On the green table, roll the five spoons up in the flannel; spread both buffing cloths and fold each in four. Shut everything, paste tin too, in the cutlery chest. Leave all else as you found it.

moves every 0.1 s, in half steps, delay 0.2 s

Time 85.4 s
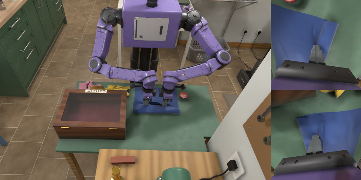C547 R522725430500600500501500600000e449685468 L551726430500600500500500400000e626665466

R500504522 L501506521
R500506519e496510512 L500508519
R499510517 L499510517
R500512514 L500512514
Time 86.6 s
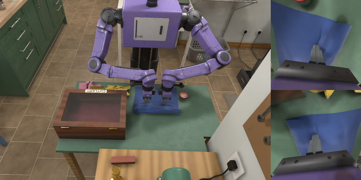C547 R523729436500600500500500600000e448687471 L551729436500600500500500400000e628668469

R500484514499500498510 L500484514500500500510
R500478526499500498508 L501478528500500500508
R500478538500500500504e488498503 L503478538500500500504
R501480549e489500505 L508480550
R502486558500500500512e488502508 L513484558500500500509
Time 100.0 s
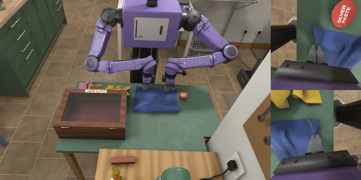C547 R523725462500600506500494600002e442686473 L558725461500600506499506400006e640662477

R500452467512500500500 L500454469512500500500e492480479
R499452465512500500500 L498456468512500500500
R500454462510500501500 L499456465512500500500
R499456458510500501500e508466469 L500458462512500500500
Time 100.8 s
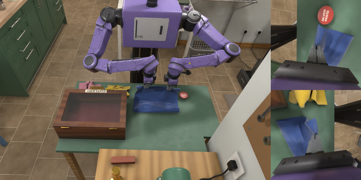C547 R523710451500598518500482598002e444675462 L558711450500598518499518402006e637655470

R500478448510500501500e516476480 L499478451510500501500
R501480445510500501500 L500482448510500501500
R500484443509500499500 L501484445510500501500
R500486443509500499500e514466477 L499488446509500499500
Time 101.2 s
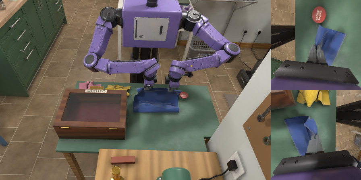C547 R523706443500597524500476597002e446671459 L558707442500597523500523403006e633653466

R500490443509500499500 L499492446509500499500
R498494442509500499500 L499494446509500499500e469500477
R498500442507500500500 L501500445507500500500e467504478
R498508442507500500500 L501506445507500500500e468504480
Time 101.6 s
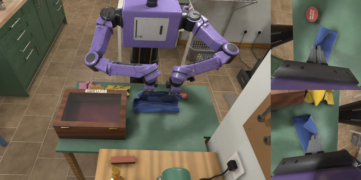C547 R523704433500596529500471596002e449666455 L558706433501596528500528404006e629652462

R500514443 L499512446e467508481
R501520445504500500500e532492491 L499516446504500500500
R499524446504500500500e531488490 L500520448504500500500
R498528449504500500500 L499524451504500500500
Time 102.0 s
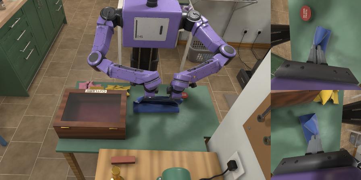C547 R523706424500595532500468595002e454665454 L558707425500595532500532405006e624653459

R498532449504500500500 L500530455504500500500
R499536451 L500534455504500500500
R500542455503500501500 L500540460
R500548462503500501500 L501544464503500501500
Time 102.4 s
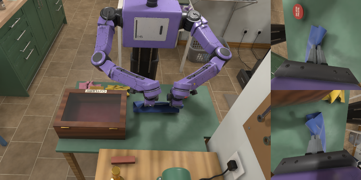C547 R523711416500594535500465594002e460663452 L558711417501594535500535406006e618654456

R500552474503500501500 L500548474503500501500
R499554484 L499550484e474528500
R500554493e524522511 L500548493e481530503
R499550498500500500500e519522511 L499546498
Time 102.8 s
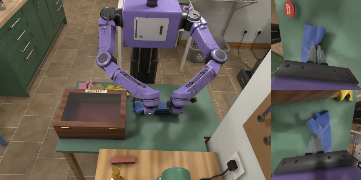C547 R523719411500593537500463593002e467664453 L558719412500593537499537407006e612657455

R500542500e514520510 L501536502
R500532500e510514508 L501530502
R500520500
hold
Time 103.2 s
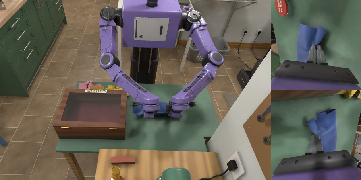C547 R523726411500593538500462593002e470667454 L558725412500593537500537407006e610661456

hold
hold
hold
R499502498496500500500 L500502500497500499500
R501504497493500500500 L499504498493500500500
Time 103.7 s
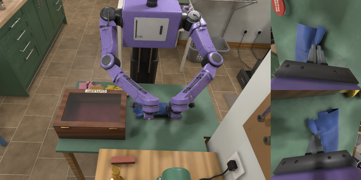C547 R523727411500593537500463593002e470668455 L558726412500593537499537407006e610662456

R500506496486500500500 L500506496488500500500
R500508493481500500500 L500508493481500500500
R499508491478500500500 L500510493478500500500
R501510490477502501500 L500510493477500501500
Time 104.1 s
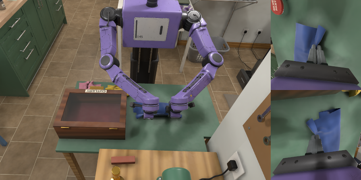C547 R523728410500595532500468595002e467669455 L558727411500595532500532405006e612662457

R501508490478502500500 L500510493477500501500
R501508490478500500500 L500508493479500501500
R500506493483500499500 L500506493482500502500
R500504496486500500500 L500504496487500501500
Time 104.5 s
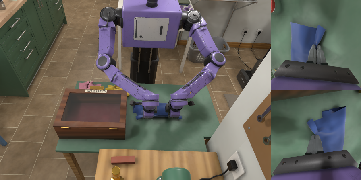C547 R523729408500598520501480598002e463671456 L558729410500598520500520402006e616663459

hold
L499502498
hold
hold
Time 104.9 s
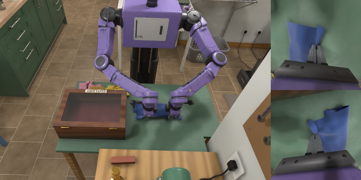C547 R523730408500599514501486599002e461672457 L558729410500599514500514401006e618664460

hold
R499500498500500500509 L500500500499500498505
R500500496498500501500e505506504 L502500496497500499500
R500502488494500502521 L501502490493500500517
R501502483491500501500 L501504483490500499500
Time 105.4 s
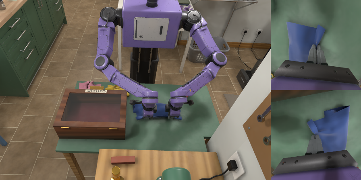C547 R523730407500599514501486599011e461672457 L558729409500599514500514401011e617664460

R499502477488500500500 L500504478488500500500e498510504
R499502472488500500500 L500504474488500500500
R498504471490498499500 L501504471490500499500
R500502469491498501500 L500502469490500499500
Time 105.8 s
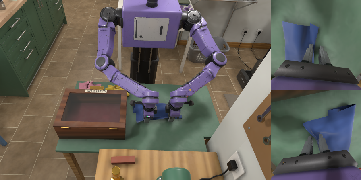C547 R523730404500600508501492600023e462672457 L558730406500600509500509400023e617665460

R500502467491500501503 L500500467490500499503
R500500467491500501500 L500498467490500499500
R501498468490500499500 L500498467491500501500
R500494474 L500494474493498500500
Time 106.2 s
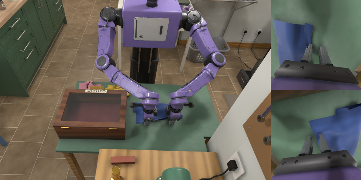C547 R523731399499600504500496600026e463671456 L558730401501600503499503400026e616664459

R500488481494500499504e504498500 L500490481496500500503
R500480488 L498480489496500500500
R501474494498500501503 L498474494498500501504e502496499
R501470497 L501470497
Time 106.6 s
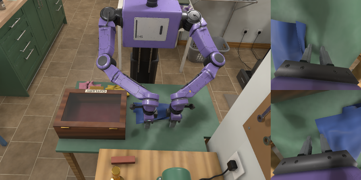C547 R523729396500600501500499600030e464670455 L558729398500600500500500400029e615664459

R500472500500500500504 L500472500500500500504
R500474504 L500474504
R500474507500500500504 L500474507500500500504
R499474513 L500476512
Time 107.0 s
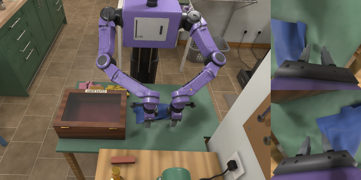C547 R523725395500600500500500600037e464668455 L558725397500600500500500400037e615662458

R498476515500500500504 L501476513500500500504
R500478519 L499478517
R500480522500500500503e485506502 L500478519500500500503
R501482523 L500480522
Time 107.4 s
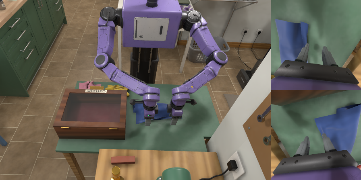C547 R523721398500600500500500600045e461668454 L558721399500600500500500400045e618661459

R501484523 L501482521
R501486521 L500486519
R499488517 L501490516
hold
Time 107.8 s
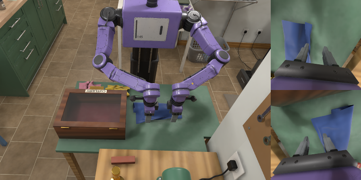C547 R523718401500600500500500600048e459668455 L558718402500600499500499400048e620659459

R500496507500500500503
hold
R500500500
hold
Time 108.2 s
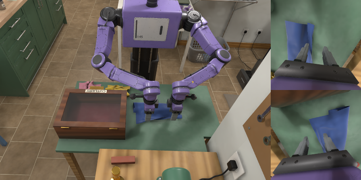C547 R523717402500600500500500600051e458668455 L558717404500600500500500400048e621659460

hold
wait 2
R501498509500500500503 L498498508500500500505
R502496518500500500508 L496496517500500500511e506504506
R503494531 L493494530e510504508
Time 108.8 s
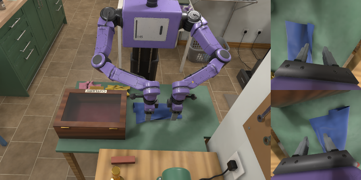C547 R523717402500600500500500600054e458668455 L558717404500600500500500400053e621659460

R504492540502500499507e484508508 L492492540500500500507e514504510
R504492547e479510508 L492492548
R504494552502500499507e479510508 L493492549500500500507
R504496554e477508508 L494496551
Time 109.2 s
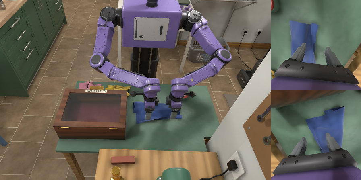C547 R524716408500600500500500600066e455669456 L557716409500600499500499400066e623659461

R501498554500500500506e477508508 L496498550502500499505
R502500556e478508510 L496502550
R500504557502500499506e479510511 L499504550503500501505
R500512557e481512512 L500512552
